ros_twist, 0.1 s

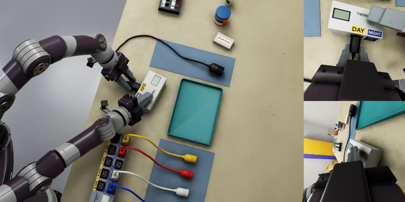R 554 432 62, 54 78 -31, 29 -52 -80, 0. L 478 486 29, 57 -17 -80, -29 -96 0, 29. Camera 582 -264 1712, -1 38 -92, 98 16 6

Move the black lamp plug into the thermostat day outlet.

right_twist: {linear: {x: 0.000, y: 0.000, z: 0.000}, angular: {x: 0.00, y: 0.00, z: 0.00}}
right_gripper: {position: 0.000}
left_twist: {linear: {x: 0.027, y: -0.012, z: 0.002}, angular: {x: 0.00, y: 0.00, z: 0.00}}
left_gripper: {position: 0.000}
